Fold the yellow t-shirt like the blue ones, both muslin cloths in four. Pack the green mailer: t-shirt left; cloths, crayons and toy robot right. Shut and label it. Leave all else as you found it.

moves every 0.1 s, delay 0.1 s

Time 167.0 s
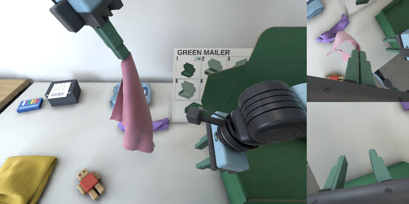C542 R530591300477595521513482597040e617525273 L486532321540589521570484430001e398515282 E500541

L497498500493486497500
L498498500493486497500
L498498499493486498500
L497498499493486498500
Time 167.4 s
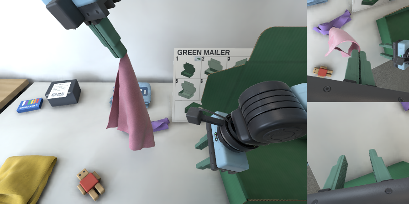C542 R530591300477595521513482597040e618525273 L485531321539590520583475449001e398513281 E500541

L497498500494486498500
L497499500494486498500
L497499500493486498500
L497498500493486498500
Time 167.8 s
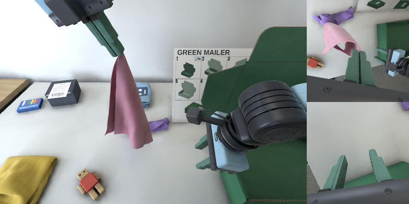C542 R530591300477595521513482597040e618525273 L484531321538591520590469471001e398511281 E500541

L498498500493486498500
L498498499493486497500e500494497
L497499499493486497500
L497498500494486497500
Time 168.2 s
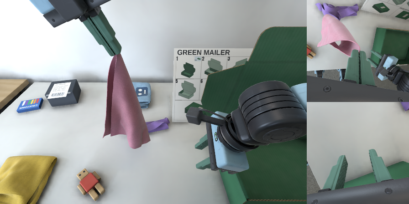C542 R530591300477595521513482597040e617525273 L483530321537591518593463497001e398509279 E500541

L497498500494486498500
L497498500494486498500
L498499500495486497500
L498499500495486497500
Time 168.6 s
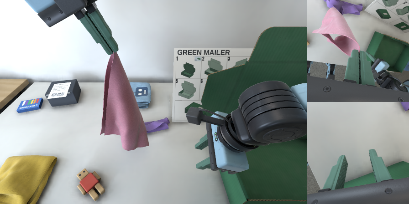C542 R530591300477595521513482597040e617525273 L481529321536592517590461520001e397508279 E500541

L497498500494486497500
L497498500494485497500
L497499500494485497500e497495495
L498499500494486497500
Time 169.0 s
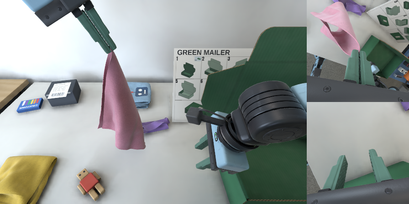C542 R530591300477595521513482597040e617525273 L480529321537591517582459540001e396508278 E500541

L498498500494486497500
L498498500495486497500
L497498500495486498500
L497499500494486498500
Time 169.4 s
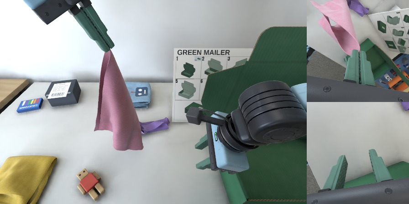C542 R530591300477595521513482597040e617525273 L479528321537591518568461562001e396506276 E500541

L498499500494486497500
L498499500494486497500
L497499500494486497500
L497498500495485497500
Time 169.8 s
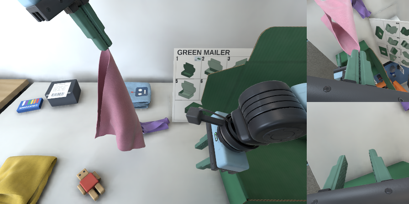C542 R530591300477595521513482597040e617525273 L478527321537591517553464577001e395505275 E500541

L497498500495485497500e498503501
L497499500494486497500
L497500500494486497500
L498499500494486498500
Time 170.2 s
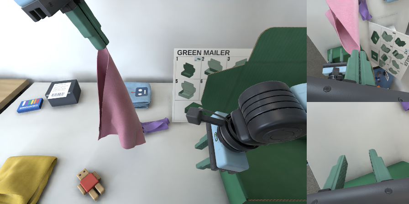C542 R530591300477595521513482597040e617525273 L477527321537591517533469589001e394506275 E500541

L498498500494486498500
L498499500494486497500
L497499500495486497500
R500500500 L497499500496488498500
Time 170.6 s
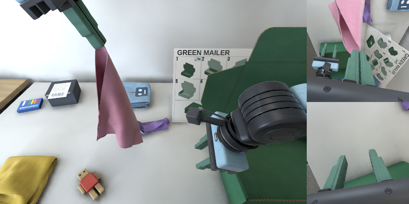C542 R530591300477595521513482597040e617525273 L476527321537591517509478597001e393505274 E500541

L498499500496490498500
L499500500496492498500
L499500500497494499500
hold
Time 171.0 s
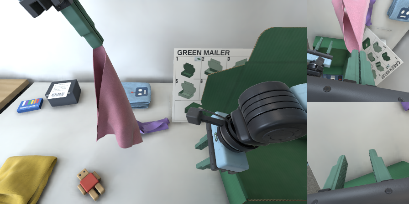C542 R530591300477595521513482597040e617525273 L475526321537591517496483598001e393505274 E500541

L500500500500499500500
L500500500
hold
hold
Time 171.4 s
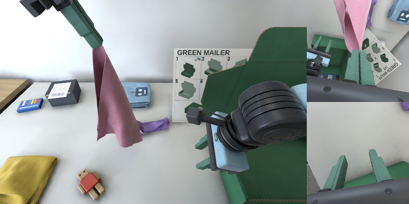C542 R530591300477595521513482597040e618525273 L475526321536591517493484598001e393505274 E500541

hold
hold
hold
hold
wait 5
